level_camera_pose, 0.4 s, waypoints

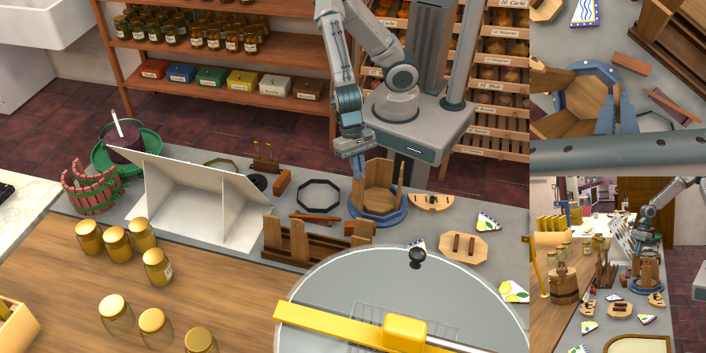R 197 956 1024, 14 94 -32, -91 -1 -42, 6. Base. Camera 1127, -5 68 73, 100 8 0
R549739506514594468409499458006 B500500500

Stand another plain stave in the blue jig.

R550740507514594468409500458000 B501500500
